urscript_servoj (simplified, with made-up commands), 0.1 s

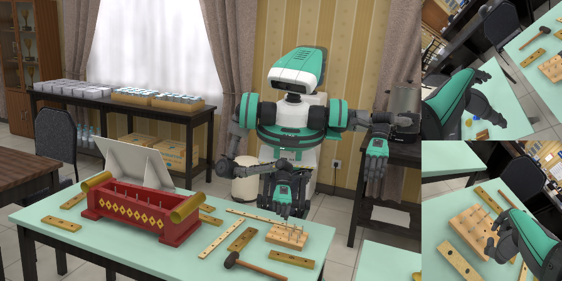R joints 25 17 -53 119 -8 -90 53, 420 9 74, 5 2 -100, 100 4 5, 7, tips 18 31 106, 18 63 108, 7 43 74, -10 40 66, -21 39 59. L joints 59 92 -34 128 86 -68 25, 437 301 320, 0 0 -100, -97 24 0, 96, tips 15 12 123, 21 -106 124, 4 -106 125, -13 -107 122, -28 -104 102. Torso joints 230. Base. Camera 1902 -36 867, -94 -18 -30, -20 98 4
right: servoj([0.4286, 0.2937, -0.9257, 2.0725, -0.1352, -1.5673, 0.9217])
right: rq_move(237)
right: set_thumb([0.018, 0.031, 0.106])
right: set_index([0.018, 0.063, 0.108])
right: set_middle([0.007, 0.043, 0.074])
right: set_ring([-0.010, 0.040, 0.066])
right: set_little([-0.021, 0.039, 0.059])
left: servoj([1.0275, 1.6107, -0.6012, 2.2397, 1.5049, -1.1913, 0.4385])
left: rq_move(0)
left: set_thumb([0.015, 0.012, 0.123])
left: set_index([0.021, -0.106, 0.124])
left: set_middle([0.004, -0.106, 0.125])
left: set_ring([-0.013, -0.107, 0.122])
left: set_little([-0.028, -0.104, 0.102])
set_torso([0.230])
set_base([0.000, 0.000, 0.0000])

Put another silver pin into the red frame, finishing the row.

right: servoj([0.4202, 0.2934, -0.9334, 2.0611, -0.1459, -1.5520, 0.9300])
right: rq_move(238)
right: set_middle([0.007, 0.043, 0.075])
set_base([0.000, 0.000, -0.0001])
